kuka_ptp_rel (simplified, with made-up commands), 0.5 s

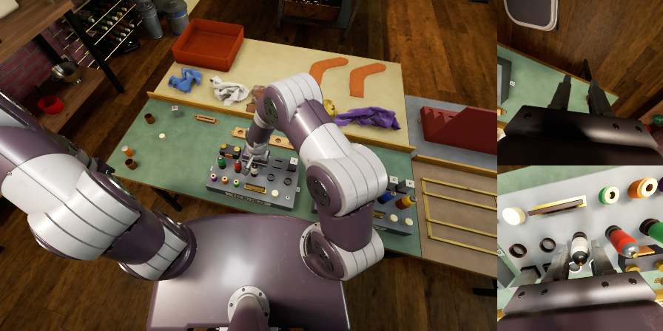R joints -26 34 38 90 1 17 40, 395 -25 111, 1 1 -100, 27 96 1, 41. L joints 52 11 37 103 0 29 -52, 265 453 227, 0 0 -100, 0 100 0, 34. Torso joints 809. Base. Head 0 62. Camera 6 2 866, 47 0 -88, 0 -100 0

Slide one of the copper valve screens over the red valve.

R: PTP_REL {A1 0.01, A2 -4.76, A3 -1.35, A4 2.83, A5 -0.21, A6 3.31, A7 0.20}
L: PTP_REL {A1 -1.95, A2 6.48, A3 -0.48, A4 -5.96, A5 -0.02, A6 0.11, A7 0.05}
L: GRIP(52.3)
